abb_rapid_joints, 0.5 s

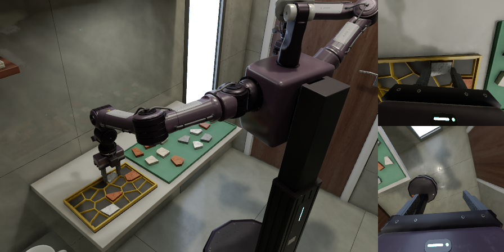R joints 8 134 5 122 -74 44 128, 355 -364 313, 0 0 -100, 0 -100 0, 110. L joints 86 92 -105 86 -72 1 -89, 347 576 28, -1 0 -100, 12 -99 0, 49. Torso joints 749. Base. Camera -572 862 908, 67 -48 -56, -56 -82 3
T_ROB_R: MoveAbsJ [7.7,134.0,5.4,122.4,-73.9,43.5,128.1], vmax, fine, tool0;
T_ROB_R: g_MoveTo 110.0;
T_ROB_L: MoveAbsJ [85.8,91.8,-104.6,86.0,-71.5,1.5,-88.6], vmax, fine, tool0;
T_ROB_L: g_MoveTo 48.9;
Set_torso [749.2];
Set_base [0.0,0.0,0.0];

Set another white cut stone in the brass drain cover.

T_ROB_L: MoveAbsJ [85.7,91.6,-104.7,86.0,-71.4,1.5,-88.5], vmax, fine, tool0;
T_ROB_L: g_MoveTo 63.9;
Set_base [-0.1,0.0,0.0];
